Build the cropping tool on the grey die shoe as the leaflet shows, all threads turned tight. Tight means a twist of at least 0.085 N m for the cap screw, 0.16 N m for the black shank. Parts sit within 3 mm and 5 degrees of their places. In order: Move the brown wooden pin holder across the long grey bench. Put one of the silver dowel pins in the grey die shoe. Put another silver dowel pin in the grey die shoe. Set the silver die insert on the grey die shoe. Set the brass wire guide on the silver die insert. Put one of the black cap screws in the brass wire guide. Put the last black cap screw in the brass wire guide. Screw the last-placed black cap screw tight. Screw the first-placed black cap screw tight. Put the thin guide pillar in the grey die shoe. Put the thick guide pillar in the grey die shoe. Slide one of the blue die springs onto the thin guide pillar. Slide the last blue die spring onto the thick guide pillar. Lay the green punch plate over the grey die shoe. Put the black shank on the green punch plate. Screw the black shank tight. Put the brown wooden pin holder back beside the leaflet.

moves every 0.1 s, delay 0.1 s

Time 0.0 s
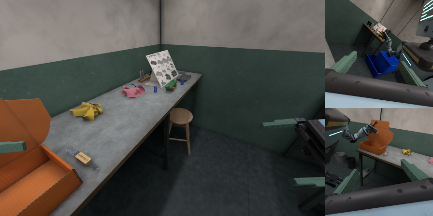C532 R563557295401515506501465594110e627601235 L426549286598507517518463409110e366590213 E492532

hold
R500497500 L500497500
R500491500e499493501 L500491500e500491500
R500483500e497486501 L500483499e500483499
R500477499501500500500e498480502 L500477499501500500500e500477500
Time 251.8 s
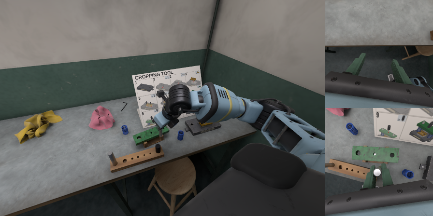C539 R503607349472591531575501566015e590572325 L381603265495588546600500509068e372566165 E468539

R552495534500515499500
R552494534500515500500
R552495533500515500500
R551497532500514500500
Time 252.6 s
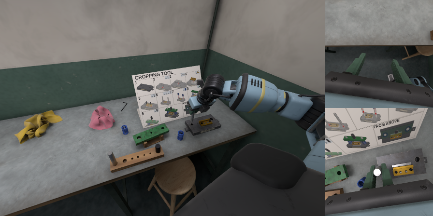C539 R545610374487592538595500531015e615560312 L381603265495589546600500509068e372566165 E468539

R502513501
hold
hold
hold
R500501500
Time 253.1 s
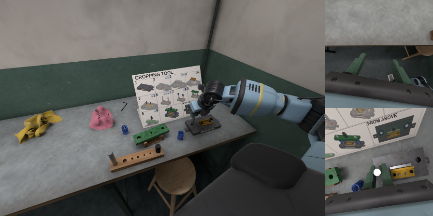C539 R546615375487591539595500530015e616561311 L381603265495589546600500509068e372566165 E468539

R500503500
R500505500e498498502
R500505500
R500504500
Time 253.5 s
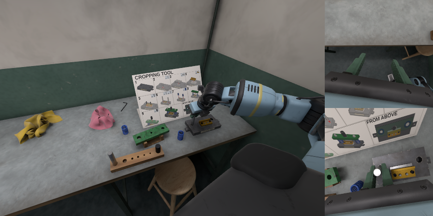C539 R546617375487591539595500530015e616561311 L381603265495589546600500509068e372566165 E468539

R500506499
R499506499
R500506499
R500505500
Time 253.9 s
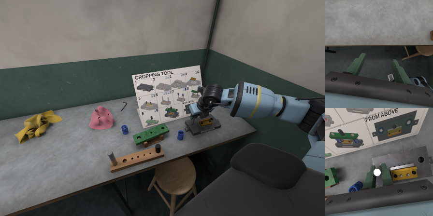C539 R546619375487591539595500530015e616561311 L381603265495589546600500509068e372566165 E468539

R500505500
R500505500
R500505499
R500505499
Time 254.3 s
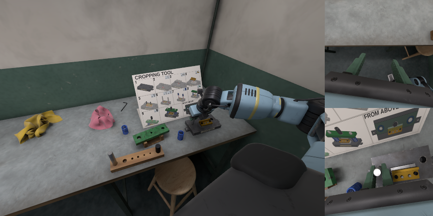C539 R546622375487591539595500530015e616562311 L381603265495589546600500509068e372566165 E468539

hold
hold
R500500500
hold
R500500500500500500500
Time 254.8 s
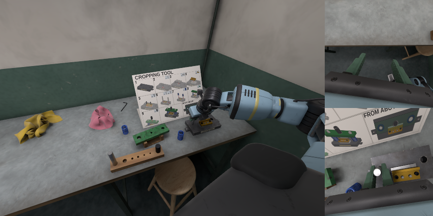C539 R546622375487591539595500530015e616562311 L381603265495589546600500509068e372566165 E468539

hold
R500500500500500500515
hold
hold
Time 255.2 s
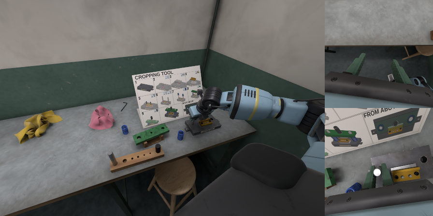C539 R546622375487591539595500530019e616562311 L381603265495589546600500509068e372566165 E468539

hold
hold
hold
R500489500
R499477500500500500505
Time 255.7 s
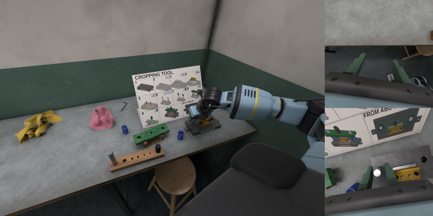C539 R546622375487591539595500530030e616562311 L381603265495589546600500509068e372566165 E468539

R497462498
R492454495500499500500
R476465485500496500500
R458483474500494500500
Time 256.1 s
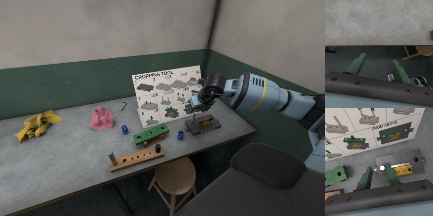C539 R543605373487591539595500531035e616559311 L381603265495589546600500509068e372566165 E468539

R448495469500492500500
R447498469500492500500e467515520
R447499468500492500500e463514520
R448499468500492500500
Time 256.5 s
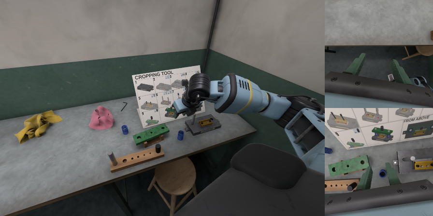C539 R518603359482591537590500544035e601566321 L381603265495589546600500509068e372566165 E468539

R447500467500492500500
R447499468500492501500
R448499468500491501500
R448499468500491500500
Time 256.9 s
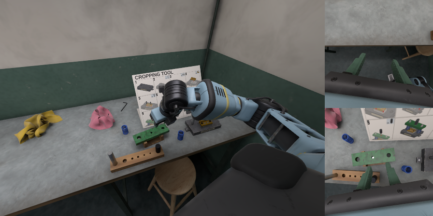C539 R497603347478591535585501553035e586571327 L381603265495589546600500509068e372566165 E468539

R448499468500492500500
R447499468500492501500e446504503
R448499468500492501500e447501500
R448499468500492501500
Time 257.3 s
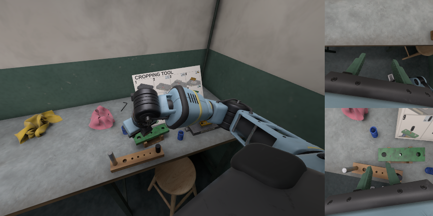C539 R474602333473591532577500564035e563575330 L381603265495589546600501509068e372566165 E468539

R450500468501492500500
R454502471501492500500
R468509480500494501500
R484515490
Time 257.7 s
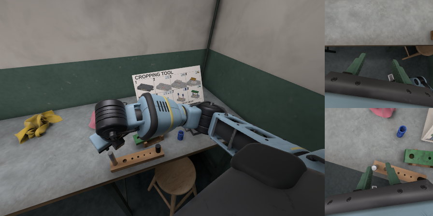C539 R452603321470591529569500572035e540575328 L381603265495589546600500509068e372566165 E468539

R495512497
hold
hold
R500508499
